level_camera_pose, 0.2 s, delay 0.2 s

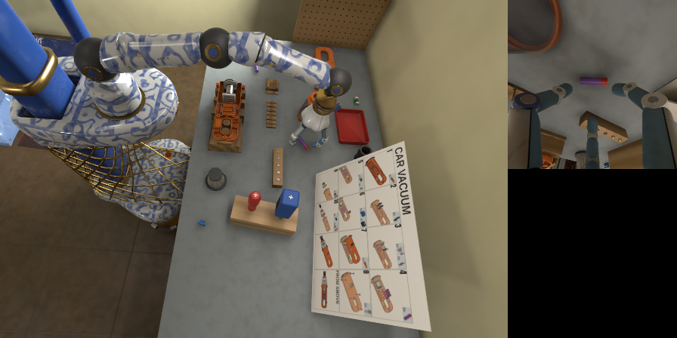R 235 751 491, -11 99 -7, 6 -7 -100, 68, tips 0 -42 146, 36 21 146, -36 21 147. Base. Camera 1582, 8 90 44, 100 -8 0
R559688373489599493506493400068t500500500i500500500m500500500 B500500500

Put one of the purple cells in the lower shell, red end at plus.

R558691372489599493503493400068m499500500
